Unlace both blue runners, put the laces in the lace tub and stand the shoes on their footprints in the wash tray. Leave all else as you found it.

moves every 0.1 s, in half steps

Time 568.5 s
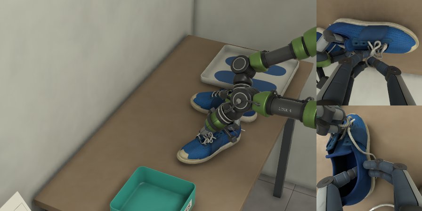C537 R552797611444576467454504588001t500482628i512497625m488505628e643705629 L541782592485578560416522450000t500503644i512495648m488501645e630711518

L500496504
L499496507
L500496509
L498498510
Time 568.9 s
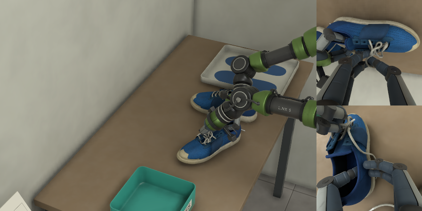C537 R552797611444576467454504588001t500482628i512497625m488505628e643706629 L541782593485578560416522450000t500503644i512495648m488501645e630711518

L498498510
L498498510
L498498510
L497498508
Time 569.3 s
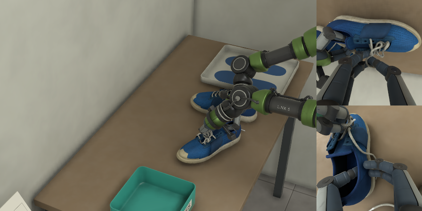C537 R552797611444576467454504589001t500483628i512498625m488505628e643706629 L540782594485578560416522450000t500503644i512495648m488501645e629711519

hold
hold
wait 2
L497498503497502499500
L496498506494504496500
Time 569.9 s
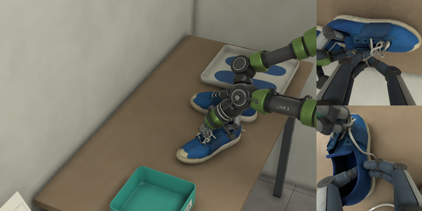C537 R552797611444576467454504589001t500483628i512498625m488505628e643706629 L540782594485579560416522450000t500502644i512495647m488501645e629711519

L495498509491506495500
L496498511489506494500
L498500510488506492500
L498500510488504492500t500478486
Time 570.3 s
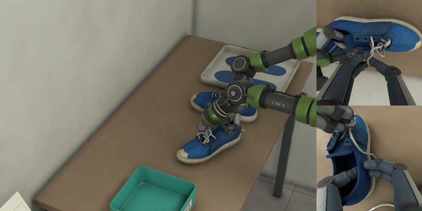C537 R552797611444576467454504589001t500483628i512498625m488505628e643706629 L540782596490583555415522451000t500501643i512497647m488501645e626711521

L498500510489504494500
L497502508490504493500
L499502507491504495500
L497502508
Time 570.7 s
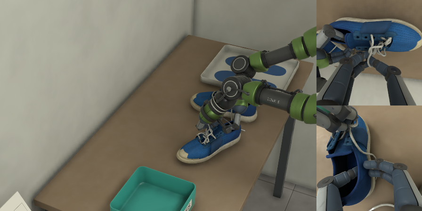C537 R552797611444576467454504588001t500483628i512498625m488505628e643706629 L539782597494585552415523452000t500501643i512497647m488501645e623711523

L499502507
L499504507
L499504507
L499502507
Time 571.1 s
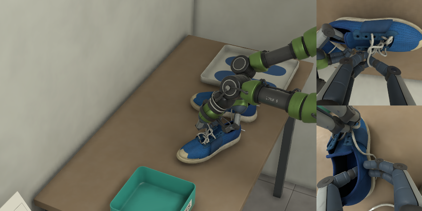C537 R552797611444576467454504588001t500483628i512498625m488505628e643706629 L539782598494586550415522452000t500501643i512497647m488501645e622711524

L498502505
hold
hold
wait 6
L504494498
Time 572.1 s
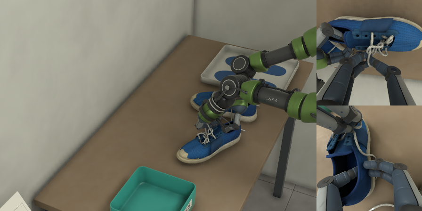C537 R552797611444576467454504588001t500483628i512498625m488505628e643706629 L539783598494586550415522452000t500501643i512497647m488501645e621711525

L506490495
L508486490498500501500
L510484489497498499500
L510482489
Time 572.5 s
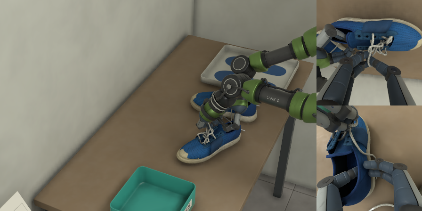C537 R552797611444576467454504588001t500483628i512498625m488505628e643706629 L540781597494586550415522452000t500501643i512497647m488501645e623711524

L512482492
L509486496
hold
hold
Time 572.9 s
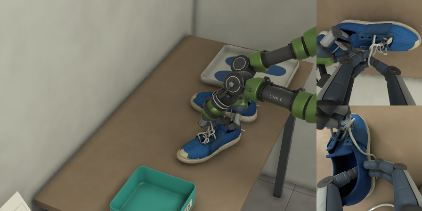C537 R552797611444576467453504588001t500483628i512498625m488505628e643706629 L541779596494587549416522451000t500501643i512497647m488501645e624711522

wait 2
Lt500482489i500518490m500513492
Lt500497496i500503495m500499497
Lt500516501i500487499m500486500
Lt500522502i500484499m500480501
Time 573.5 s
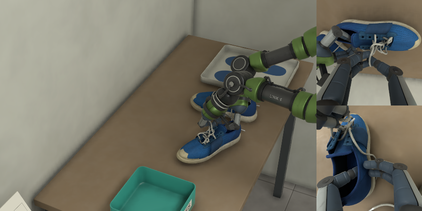C537 R552797611444576467453504588001t500483628i512498625m488505628e643706629 L541778596494587550416522451000t500507643i512493645m488495644e624711522

Lt500525504i500480501m500479503
Lt500514502
Lt500505501i500493501
hold
Lt500499500
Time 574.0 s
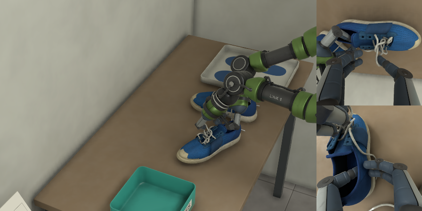C537 R552797611444576467453504588001t500483628i512498625m488505628e643705629 L541778596494587549416522451031t500525646i512477647m488477647e624711522

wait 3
L500492496
L503478488
L502466479497502499500
L501464478495504494500
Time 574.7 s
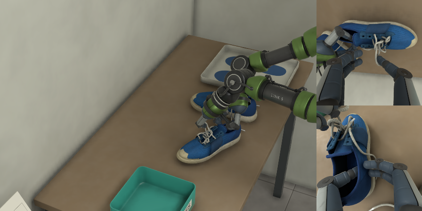C537 R552797611444576467453504588001t500483628i512498625m488505628e643705629 L542775594495587549416522451031t500525646i512477647m488477647e625711521

L495470478491506484500
L490478483484510474500
L484486485481512467500
L483490488476516461500
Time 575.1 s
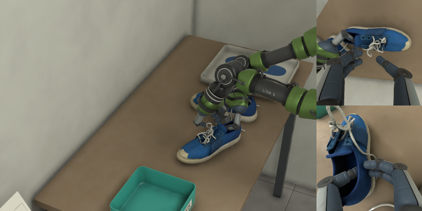C537 R552797611444576467453504588001t500483628i512498625m488505628e643705629 L540772591509590542417530453031t500525646i512477647m488477647e621711525

L483494488475516459500
L482494490474516457500
L485494491479514463500
hold
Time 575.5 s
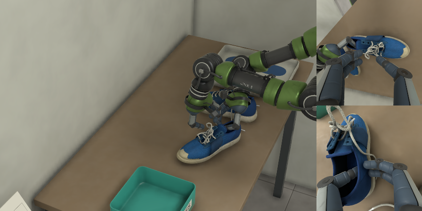C537 R552797611444576467453504588001t500483628i512498625m488505628e643705629 L538771589532590528421542456031t500525646i512477647m488477647e608709533

hold
hold
hold
hold
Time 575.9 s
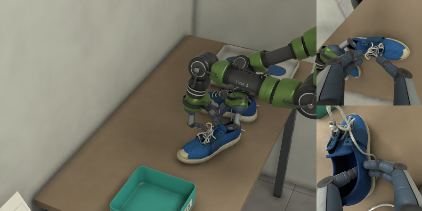C537 R552797611444576467453504588001t500483628i512498625m488505628e643706629 L538771588535590527421543456031t500525646i512477647m488477647e605708535

L503506497513504505500t500495500i500504500m500505500
L505510496526506510500i500505500
L507512492539508513500t500495500i500505500m500505500
L507510492544508515500t500496499i500503499m500503499
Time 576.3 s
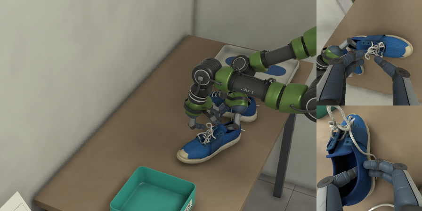C537 R552797611444576467453504588001t500483628i512498625m488505628e643706629 L538772588532588535419545463022t500520646i512481647m488481647e609710531

L509512491545508517500t500489496i500508497m500508497
L509512491545508517500t500497499i500502499m500503499
L507512492545508517500t500493498i500505499m500506499
L507512492547508516500t500505502i500498502m500497502
